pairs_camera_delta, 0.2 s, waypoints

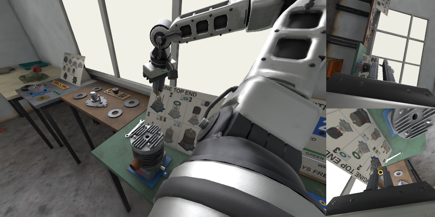R -20 -77 507, -10 62 78, -78 44 -45, 14. L -516 311 88, 16 -56 82, 0 -83 -56, 13. Base. Head -60 34. Camera 526, 0 -82 -57

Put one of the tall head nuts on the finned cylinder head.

R: position x=-54 y=+68 z=-63 rotation rx=-8.2 ry=-10.3 rz=-12.9 grip=-5 | L: position x=+0 y=+0 z=+0 rotation rx=+0.0 ry=-0.3 rz=-0.3 | base forward=+0 left=+0 turn_left=+0.0 | head pan=+0.1 tilt=+0.0
